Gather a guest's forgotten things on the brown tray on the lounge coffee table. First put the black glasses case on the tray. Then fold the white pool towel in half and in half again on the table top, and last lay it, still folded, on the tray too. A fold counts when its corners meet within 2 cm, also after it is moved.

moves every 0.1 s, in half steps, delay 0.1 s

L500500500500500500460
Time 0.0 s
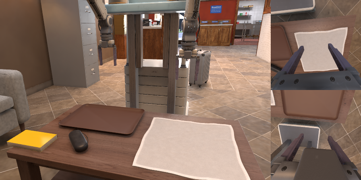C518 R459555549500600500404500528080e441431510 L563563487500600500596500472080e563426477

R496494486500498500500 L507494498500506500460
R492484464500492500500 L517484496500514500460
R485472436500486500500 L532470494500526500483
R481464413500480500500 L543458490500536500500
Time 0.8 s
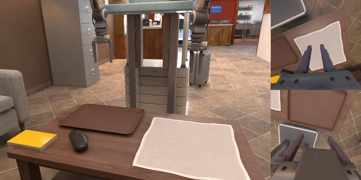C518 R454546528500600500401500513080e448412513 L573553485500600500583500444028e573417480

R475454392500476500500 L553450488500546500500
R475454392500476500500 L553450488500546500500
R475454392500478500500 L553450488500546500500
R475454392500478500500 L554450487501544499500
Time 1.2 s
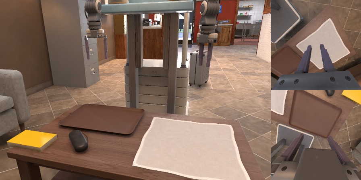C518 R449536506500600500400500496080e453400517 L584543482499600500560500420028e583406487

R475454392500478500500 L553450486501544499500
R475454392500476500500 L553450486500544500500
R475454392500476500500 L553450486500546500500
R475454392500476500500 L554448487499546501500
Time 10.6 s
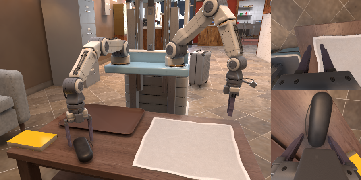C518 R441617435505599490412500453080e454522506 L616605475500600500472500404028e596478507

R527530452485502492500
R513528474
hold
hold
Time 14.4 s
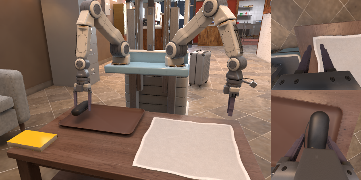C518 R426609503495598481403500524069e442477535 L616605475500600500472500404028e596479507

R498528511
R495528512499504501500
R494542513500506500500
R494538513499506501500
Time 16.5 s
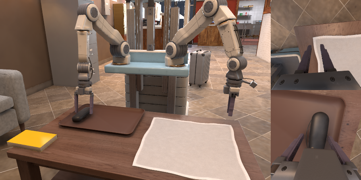C518 R426612507495598479403500525080e439480533 L616605475500600500472500404028e596478507

R585456503504462496500
R602486497508458494500
R610500493511456494500
R610504493511456494500
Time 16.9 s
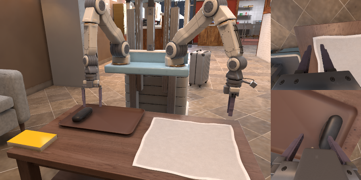C518 R441605508501598481400502502080e448472537 L616605475500600500472500404028e596478507

R609504495511456497500
R606504495510456498500
R603504495508454499500
R600504493507454501500
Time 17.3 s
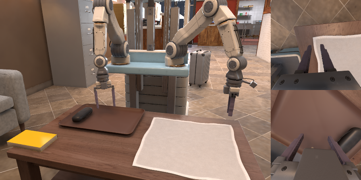C518 R463606507507599489404504472080e462472532 L616605475500600500472500404028e596478507

R599502491506456502500
R599502491504456504500
R600502490503456505500
R598502488500456506500
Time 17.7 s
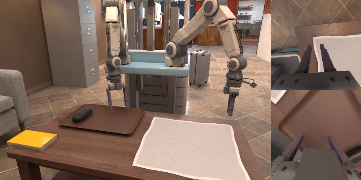C518 R481607505507600494415503447080e476473529 L616605475500600500472500404028e596478507

R598500488500456506500
R598500488499456507500
R600500490499454507500
R601502488496454507500
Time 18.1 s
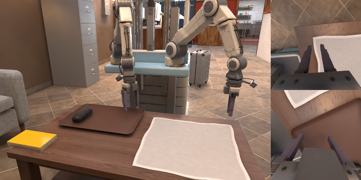C518 R498607504504600495433499426080e489474530 L616605475500600500472500404028e596478507

R603502487496456507500
R604502488496456507500
R604502488495456512500
R596502489494460510500
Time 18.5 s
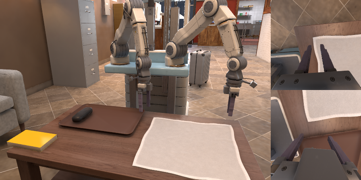C518 R517607502500600494456494410080e503477532 L616605475500600500472500404028e596478507

R582502489496468507500
R559502494499478504500
R532500497
R513500501500494500500
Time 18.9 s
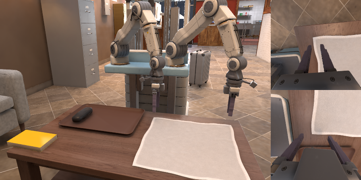C518 R528608500497600492471491405080e510480534 L616605475500600500472500404028e596478507

hold
hold
hold
R499514501500500500460 L499520501496500502500
R499532504500500500460 L497542503490500502500
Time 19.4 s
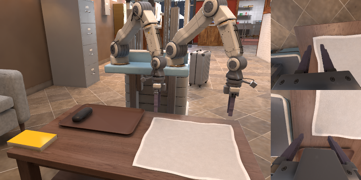C518 R529608500498600491472491404080e511480534 L616605475500600500472500404028e596479507

R500550506500500500460 L498564506487500502500
R502558507500500500477 L498570506487500502500
R502558504 L500566506
R500552503 L503554503496500502500
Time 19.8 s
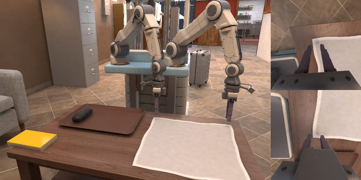C518 R529616501497600492472491404028e514487530 L616616476498600493472493404028e601486503

R500536500 L501536501
R500520500 L501520499
hold
hold
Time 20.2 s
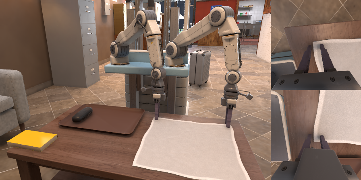C518 R529622501497600492472491404028e515490528 L616622476498600492472491404028e603489501

hold
R500504500500500500472 L499502499500500500472
R500502500
hold
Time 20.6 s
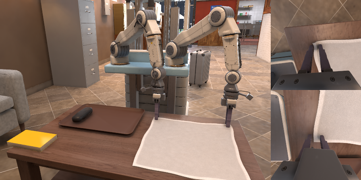C518 R529622501498600491472491404004e515490528 L616622476498600492472491404004e603489501

hold
R499502501
L499502501
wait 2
R500474506 L500474506
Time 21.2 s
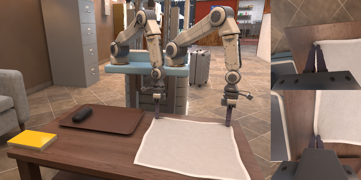C518 R529622501498600491472491404004e515490528 L616622476498600492472491404004e603489501

R502444510 L502444510
R504406514 L504406514
R504384517 L504384517
R504372517 L505372518
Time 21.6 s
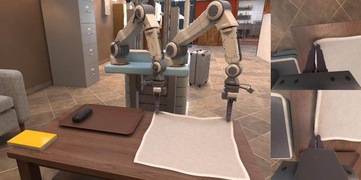C518 R529611503498600491472491404004e513483532 L616611477498600491472491404004e601483506

R505368518 L505368518
R505368518 L505368518
R505368518 L504368520
R505370518 L505368518
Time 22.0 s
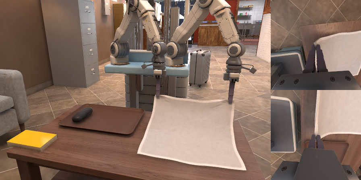C518 R530588506498600491472491404004e505468545 L617588480498600491472491404004e593467519

R504374514 L504374514
R497400492503502500500 L498398490
R488436462 L488436462503500500500
R478494432504500498500 L480494432
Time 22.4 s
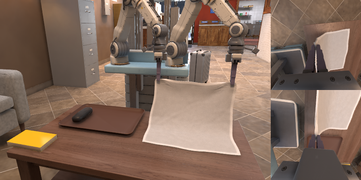C518 R530566505498600492472492404004e496459557 L617566480498600492472492404004e583458532

R474542415504500498500 L474544415504500498500
R470574404 L472574403504500498500
R470584401503500500500 L470584401504500498500
R470588401503500500500 L472586403
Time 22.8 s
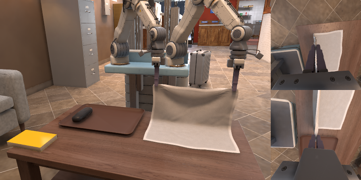C518 R526574492499600495472494404004e497464547 L613574466498600495472495404004e585463522

R472590405504500498500 L472588405504500498500
R472590408504500498500 L472590408504500498500
R474590415505500497500 L472590414505500497500
R477578429504500498500 L479580428504500498500
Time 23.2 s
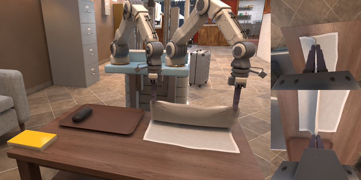C518 R521590475499600498472498404004e499477530 L608589449499600498472498404004e587476504

R481562446504500498500 L484562446
R490536467 L491536468
hold
hold
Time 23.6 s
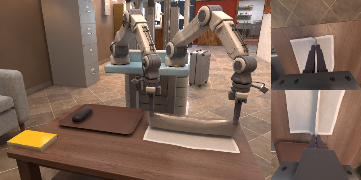C518 R518600466500600500472500404004e499490519 L605600440500600500472500404004e587489493

hold
L500500500501500499500
hold
hold
hold
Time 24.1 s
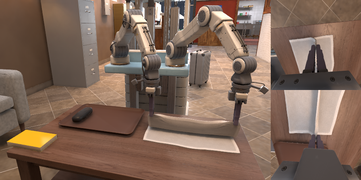C518 R518600465500600500472500404004e499490519 L605600440500600500472500404004e586489493

R496516483 L498516485
R494534465 L495532466
R490552448 L491550450
R490556443 L491556444
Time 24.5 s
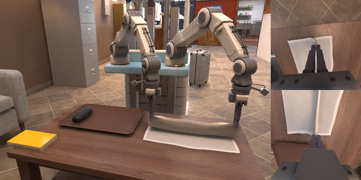C518 R518604462500600500472500404004e498496515 L605603436500600500472500404004e586495489

R490554445 L490556448
R489550455500502500500 L489550458
R489542464 L491542465
R491538471 L493536472
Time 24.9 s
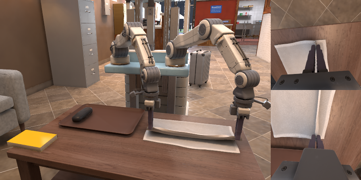C518 R516613453500600501471501404004e498509510 L603613428500600500472500404004e586507484

R495524482 L495524482
R497512492
hold
hold
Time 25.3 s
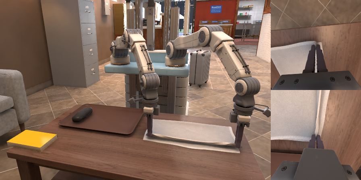C518 R515617449500600500471500404004e497513508 L602617425500600500472500404004e585511482

hold
hold
R500500500500500500540 L500500500500500500540
R500498500
L500498500
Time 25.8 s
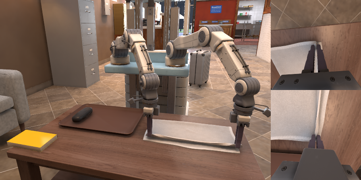C518 R515617449500600500471500404004e497513508 L602617425500600500472500404036e585511482

hold
hold
hold
hold
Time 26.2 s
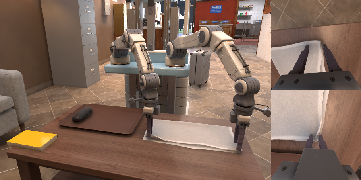C518 R515617449500600500471500404044e497513508 L602617425500600500472500404044e585511482

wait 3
R501494501 L500494500
R502472504500504500500 L496472502500496500500
R502450510500510500500 L489450503500490500500
R504442520500522497500 L471440509499482499500
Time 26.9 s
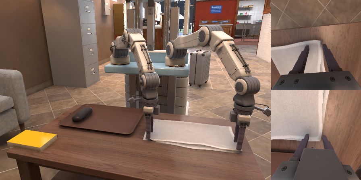C518 R515616450500600500470500404044e497512508 L602615425500600500472500404044e585510483

R506452529501530496500 L451448516499472499500
R506468535503536497500 L430468521497464497500
R507484538503538497500 L415486523496460499500
R508494539503540497500 L409498527496458499500
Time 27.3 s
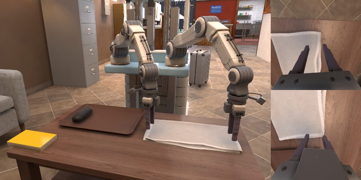C518 R516606455502600501453502412044e497501513 L593606427502600498490499400044e578497486

R508498539503542497500 L408500528496456499500
R508500539503542497500 L409500527497456497500
R508502539503544497500 L411500525497456497500
R508502539501544496500 L414500525496456499500
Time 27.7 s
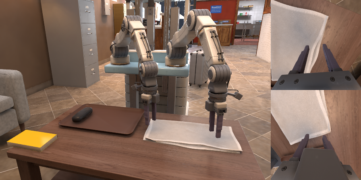C518 R517606462504600501432504427044e497495515 L576606432504600496517496401044e568492488

R508502539501544496500 L412502526497456500500
R508500539501542496500 L412502526497456500500
R508500539503542497500 L414502525497456497500
R509500538503544497500 L415502526497456497500
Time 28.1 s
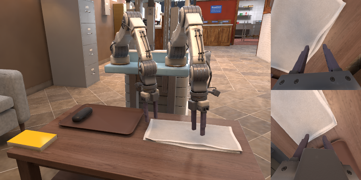C518 R519606469507600500415506448044e497491518 L561606436505600495542494410044e559489489

R508502536504544496500 L415500526496456499500
R508502536502544494500 L415500526496456499500
R507502538501542496500 L414500525496456499500
R508500539501542496500 L412502526497456497500
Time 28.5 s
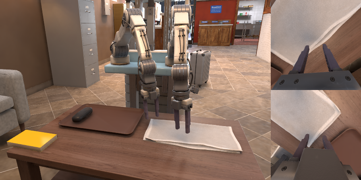C518 R520607475509600500405509470044e498488520 L547606440508600495562491422044e551488491

R508500539503542497500 L411502528496454499500
R508500539503544497500 L411502528496454499500
R508500539503544497500 L411502528496456499500
R508502539503544497500 L409502527497456500500
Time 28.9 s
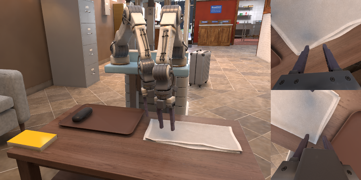C518 R521607482511599498401511499044e499484524 L529607445511599495583488445044e538488494

R508502539501542496500 L409500527497458500500
R506502535501536496500 L422500524499464499500
R505500528503526497500 L439500521499472499500
R502500515501516499500 L465502512499484499500
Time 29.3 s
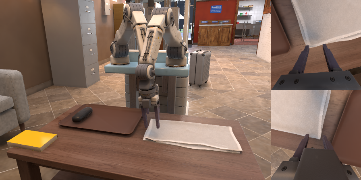C518 R523607489513599496404514524044e500481526 L514607450513599496593486467044e529491497

L483500504
L497500500500498500500
hold
hold
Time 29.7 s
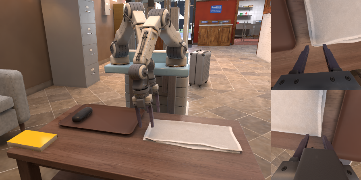C518 R523607490513599496405514529044e500481527 L511607451514599496595486472044e528491497

R499516501504498498486 L500516500500500500486
R496534502507498498500 L497536500
R493554505508500497500 L497554500
R493560505507500498500 L497562500
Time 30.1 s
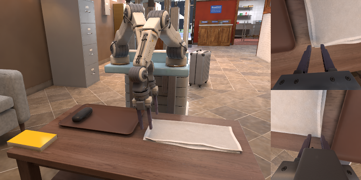C518 R522612491514599499405514528030e500485523 L511612451514599496595486472030e527495496

R495558503 L497558500
R497546500 L500546500
R500528500 L500528500
L500516500
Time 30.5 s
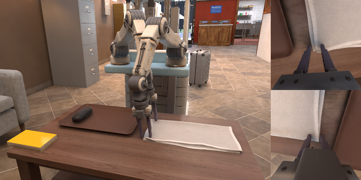C518 R522620491515599501405514529030e501490520 L511620451514599496595486472030e525500494

hold
hold
hold
R500500500500500500490 L500502500500500500490
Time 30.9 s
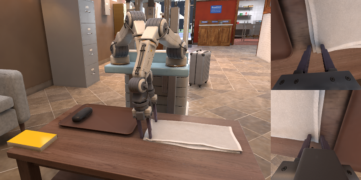C518 R522621491515599501405514529030e501492519 L511622451514599496595486472030e525501493

R500498500500500500490 L500502500500500500490
R500498500500500500490 L500502500500500500490
R499498501500500500490 L500502500500500503490
R499500501500500500494 L499502501500500503494
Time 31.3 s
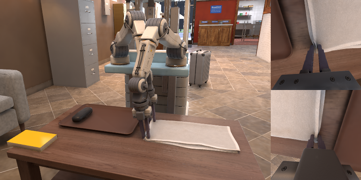C518 R522621491515599501405514529011e501491519 L511621451514599496595485472012e525501493

R500500500500500500494 L499502501500500500494
R500500500500500500495 L499504501500500500500
hold
hold
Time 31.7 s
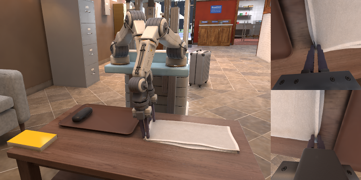C518 R522621491515599501405514529008e501491519 L511621451514599496595486472008e525501493

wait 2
R489478503 L488482505
R475454507 L474458509
R460424512 L457426512
R449406516 L450404514
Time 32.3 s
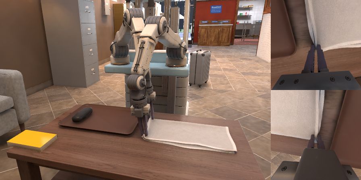C518 R518614492515599501405514528008e497485522 L507615452513599496595486472007e524497496

R442394518 L443392516
R440390519 L442388518
R442390518 L442388518
R442390518 L442388518
